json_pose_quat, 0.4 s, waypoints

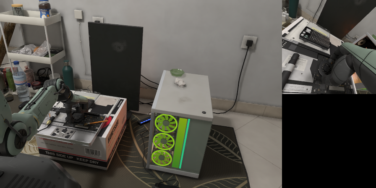R 43 539 263, 0 0 -100, 31 95 0, 33, tips 19 20 149, 19 92 150, 8 52 84, -14 49 75. Camera 532 -326 943, -16 86 -49, 98 21 5
{"arm": {"position": [0.043, 0.539, 0.263], "rotation": [0.000, 0.156, 0.988, 0.002], "gripper": 0.033, "thumb": [0.019, 0.020, 0.149], "index": [0.019, 0.092, 0.150], "middle": [0.008, 0.052, 0.084], "ring": [-0.014, 0.049, 0.075]}}

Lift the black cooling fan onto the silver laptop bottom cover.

{"arm": {"rotation": [0.000, 0.156, 0.988, 0.000], "gripper": 0.040, "thumb": [0.019, 0.016, 0.149], "index": [0.019, 0.096, 0.150]}}
